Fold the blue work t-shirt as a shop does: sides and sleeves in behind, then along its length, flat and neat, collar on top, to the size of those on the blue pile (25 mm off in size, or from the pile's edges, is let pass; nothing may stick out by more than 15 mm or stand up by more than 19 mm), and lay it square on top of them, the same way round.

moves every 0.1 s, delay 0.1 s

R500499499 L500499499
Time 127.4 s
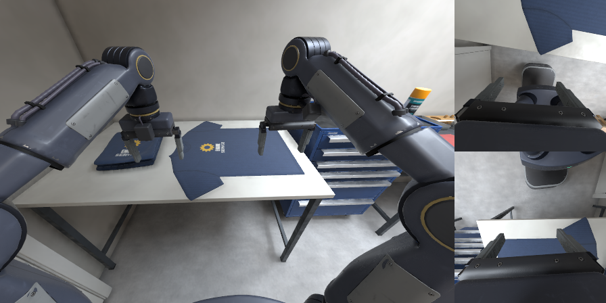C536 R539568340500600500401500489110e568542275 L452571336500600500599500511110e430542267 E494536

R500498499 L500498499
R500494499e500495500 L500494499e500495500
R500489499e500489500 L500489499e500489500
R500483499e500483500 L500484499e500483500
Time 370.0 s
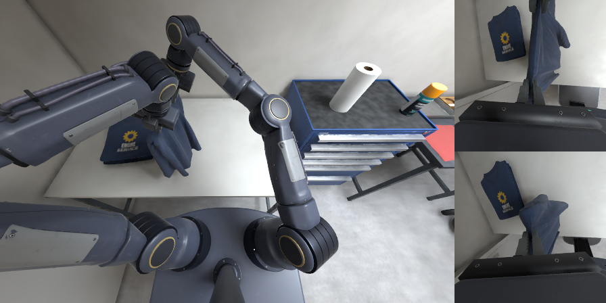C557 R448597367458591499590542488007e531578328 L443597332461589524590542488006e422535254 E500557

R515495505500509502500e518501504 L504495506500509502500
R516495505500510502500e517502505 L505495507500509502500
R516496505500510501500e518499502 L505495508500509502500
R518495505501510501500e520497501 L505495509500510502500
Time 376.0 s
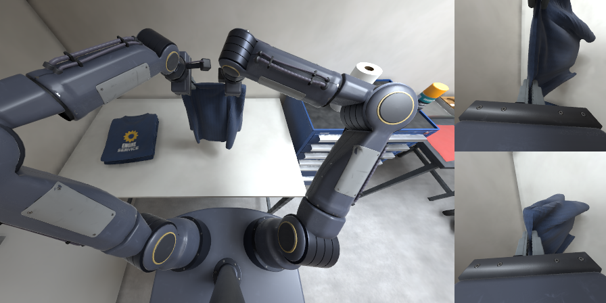C557 R503588376496576564497564423008e577558311 L468588378510576564496564423006e426535271 E500557

B509540519
B511549523
B512555526
B513562529
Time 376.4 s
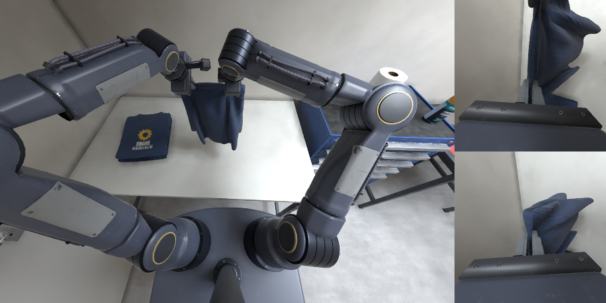C557 R503588376496576564497564423008e577558311 L468588378510576564497564423006e426535271 E500557

B514566531
B515568532
B515569533
B514568533
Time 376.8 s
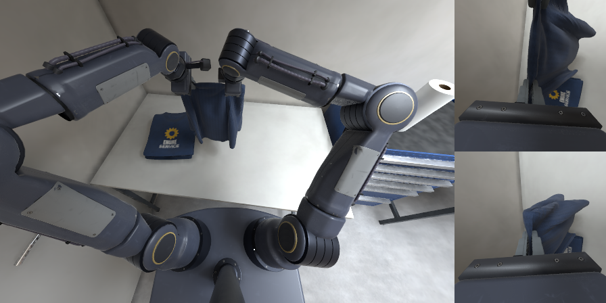C557 R504588376496576564497564423008e578558310 L469588378510576564497564423006e427535271 E500557

R500499498 B514567532
B513562530
B513557527
B511552524
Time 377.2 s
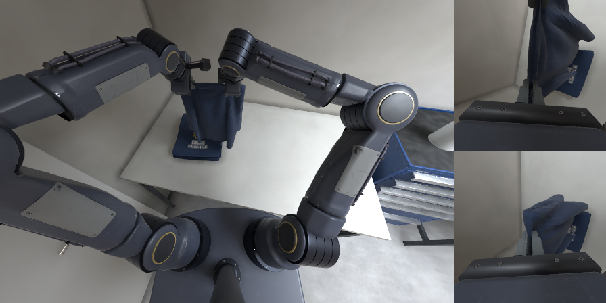C557 R504588376496577564497564423008e579558310 L469588378511576564497564423006e428535270 E500557

B509542520
B507533516
B506524512
R503499499500500501500 L503499499 B504513506
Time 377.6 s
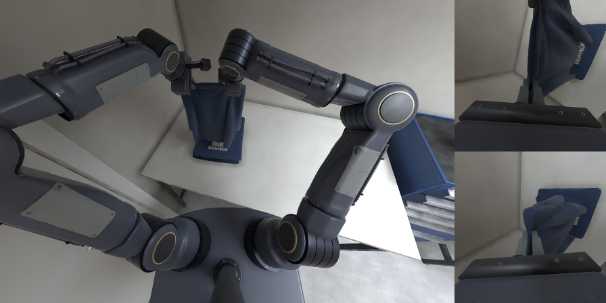C557 R504588376496576564497564423007e579558310 L469588378511576564497564423006e428535270 E500557

hold
hold
hold
hold
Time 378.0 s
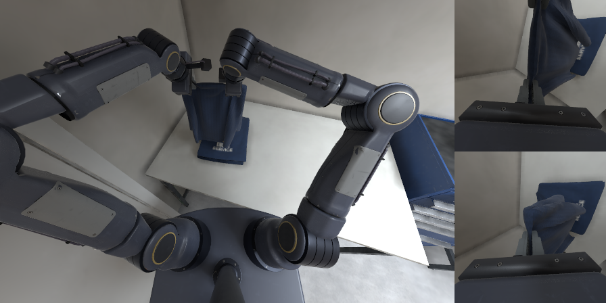C557 R504588376496577564496564423007e578558310 L469588378510576564496564423006e427535271 E500557

hold
hold
hold
hold
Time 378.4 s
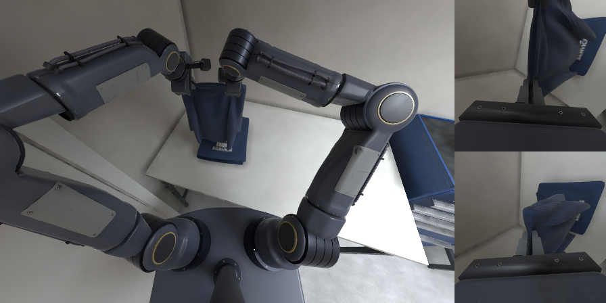C557 R504588376496577564497564423007e578558311 L469588378510576564496564423006e427535271 E500557

hold
hold
hold
hold
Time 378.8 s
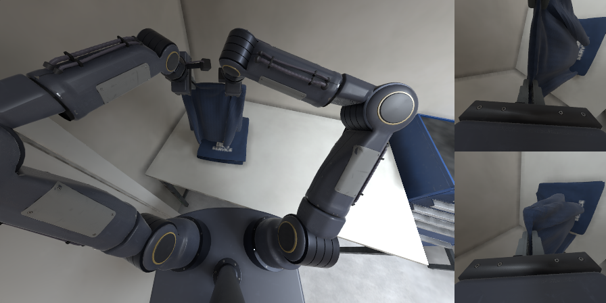C557 R504588376496577564497564423007e578558311 L469588378510576564496564423006e427535271 E500557

hold
hold
hold
hold
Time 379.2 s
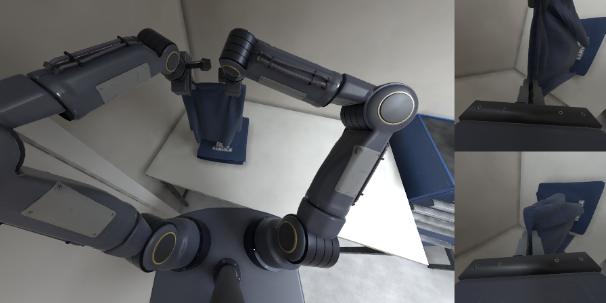C557 R504588376496577564497564423007e578558311 L469588378510576564496564423006e427535271 E500557

hold
hold
hold
hold
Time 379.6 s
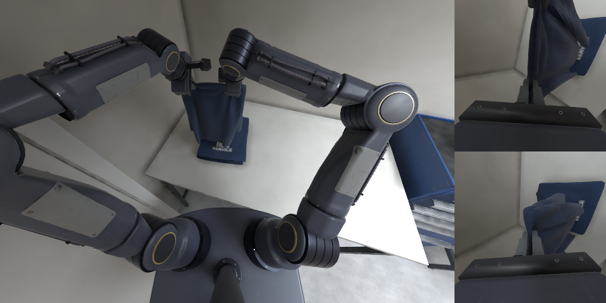C557 R504588376496577564497564423007e578558311 L469588378510576564496564423006e427535271 E500557

hold
hold
hold
hold
R501499502501500500500 L501499503501500500500
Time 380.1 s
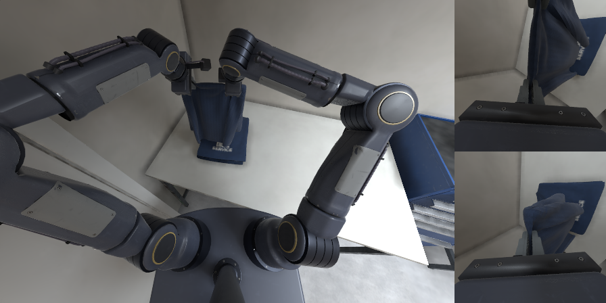C557 R504588376496577564497564423007e578558311 L469588378510576564496564423006e427535271 E500557

R503499506502500499500 L502499507502500500500
R504499510502501499500 L503499510502501500500
R504499511503501499500 L504498511503501500500
R504498513503501499500 L504498513504501500500
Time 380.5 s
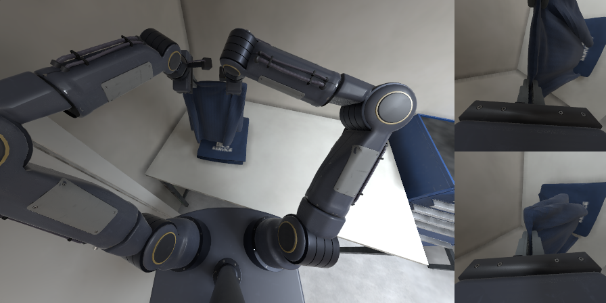C557 R505588379497575566497566425008e578558311 L470588381511575565496566425006e428535273 E500557

R505498514504501499500 L505498515504501501500
R505499516504501499500 L505498517504501500500
R506499518505501499500 L506499519504501500500
R506499520505501498500e498507507 L505499521505501500500
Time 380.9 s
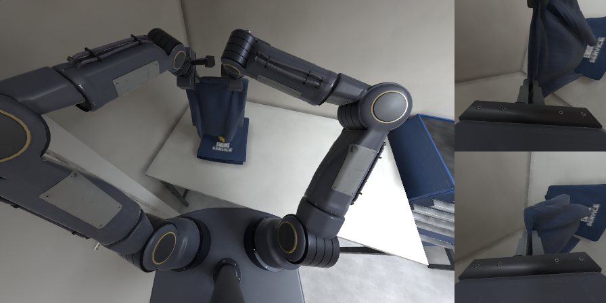C557 R507588386499572570497570428008e577559312 L471588388512572569495570428006e429536277 E500557

R506498521505501498500 L506498521505501501500
R506498522505501498500 L506498522506501501500
R507498523506501498500 L507498524506501500500
R507499524506501498500 L507499525506502500500
